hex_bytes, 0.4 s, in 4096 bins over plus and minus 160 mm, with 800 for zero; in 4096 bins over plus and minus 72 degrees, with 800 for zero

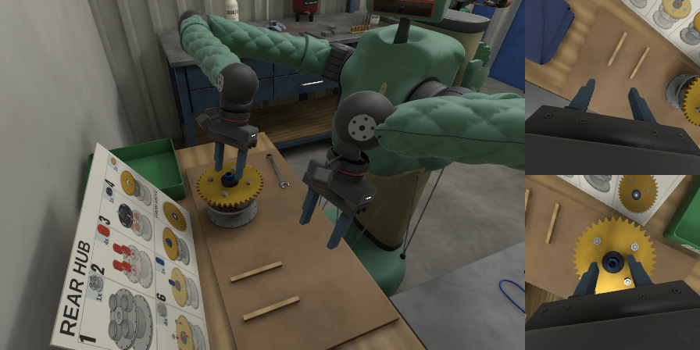R -89 465 588, -16 96 -24, -85 0 53, 51. L 97 426 364, -25 95 -18, -60 0 80, 60. Camera 616, -1 63 77, 100 1 0

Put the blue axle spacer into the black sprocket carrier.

798A8655580380A8026967FD80A7F8800800800744
